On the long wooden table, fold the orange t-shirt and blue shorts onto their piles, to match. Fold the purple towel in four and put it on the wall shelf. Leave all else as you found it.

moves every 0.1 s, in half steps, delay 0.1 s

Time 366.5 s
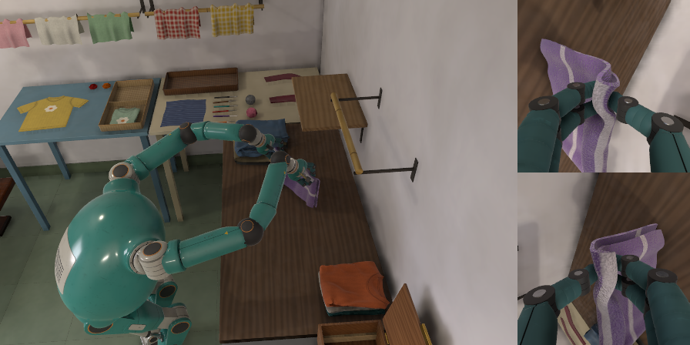C542 R539803568554574539440567456002t500489644i512508646m488508646e479781481 L507803612554574539560433544002t500510644i512491646m488491646e410778618

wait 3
L500502500
R499502498 L499502498
R496506498 L498504497
R495508497 L495506497
R495510494 L493510495
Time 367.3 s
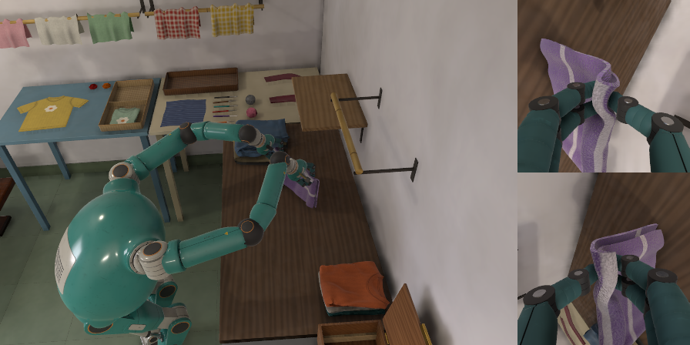C542 R539804568554574539440567456002t500489644i512508646m488508646e479782480 L507803612554574539560433544002t500510644i512491646m488491646e410779618

R492512493 L492512493
R491514492 L489514493e493498508
R488516491 L488516491
R487520490 L485518491
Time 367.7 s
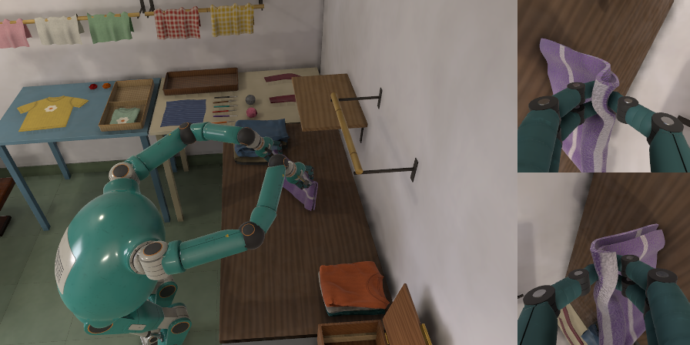C542 R537806567554574539440567456002t500489644i512508646m488508646e480783477 L505806610554574540560433544002t500510644i512491646m488491646e409779620

R484520490501500502500 L484522490
R483522488 L484522490
R483522488 L483524488
R485524487 L483524488
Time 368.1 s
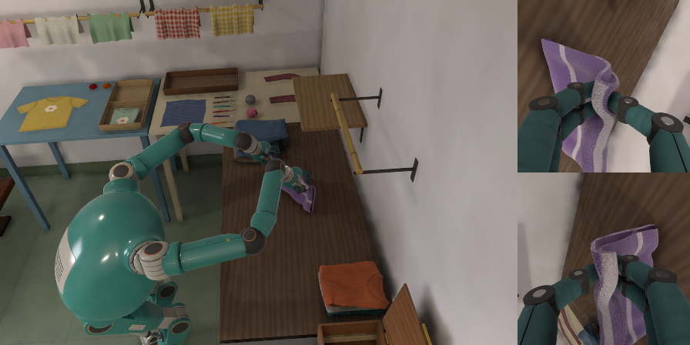C542 R534810565554574540440567457002t500489644i512508646m488508646e481785473 L502810608554574540560433544002t500510644i512491646m488491646e408781622

R482522486 L483522488
R482522486500500500500 L482522486
R482522486 L482522486502500499500
R482522486502500499500 L482522486
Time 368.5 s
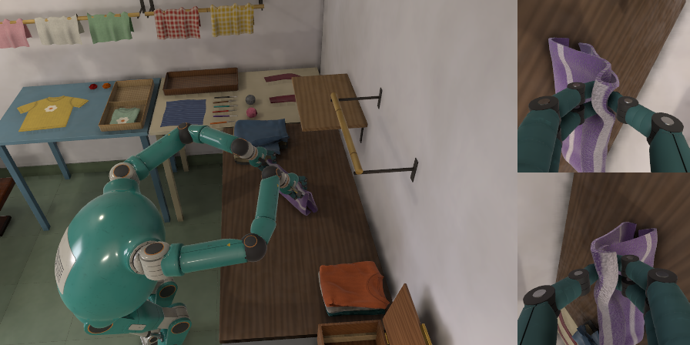C542 R530815562554574540440567457002t500489644i512508646m488508646e481787468 L498815606554574539560433544002t500510644i512491646m488491646e406783624

R482522486 L482522486502500499500
R482522486502500499500 L482522486
R482522486 L480522488502500499500
R480522485502498499500 L482520486
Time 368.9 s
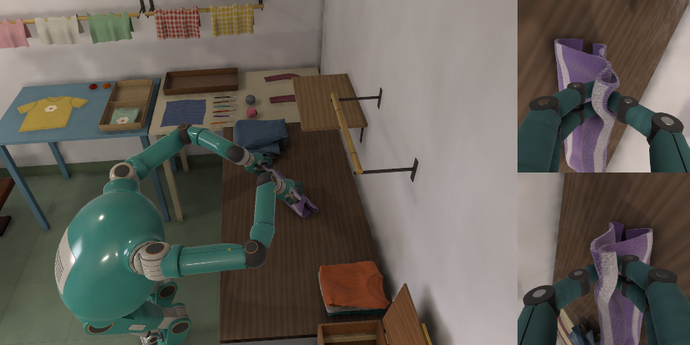C542 R526821558555573540441568458002t500489644i512508646m488508646e482790463 L494821602555573540559432543002t500510644i512491646m488491646e405786626

R482520486 L482520486500500497500
R482522486500500497500 L482522486500500497500
R480522488502500496500 L480522488502500499500
R480520485e498504478 L480520488503500498500
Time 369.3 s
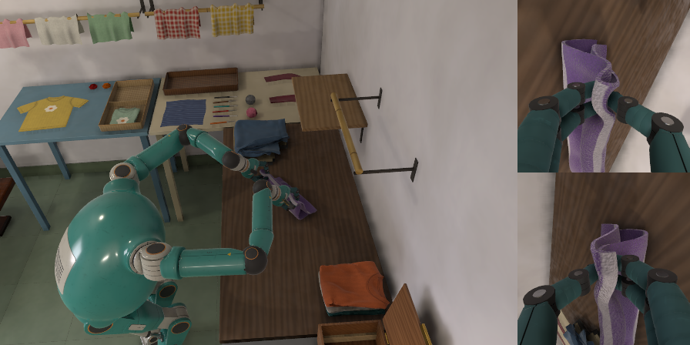C542 R522825556556572541442570458002t500489644i512508646m488508646e482792459 L490825600556572541558430542002t500510644i512491646m488491646e404787627

R480520485502500499500e498502481 L480520485
R479520486502500499500e498504481 L480522485
R480522485502500499500 L480522485502500499500
R480522485502500499500 L482520486
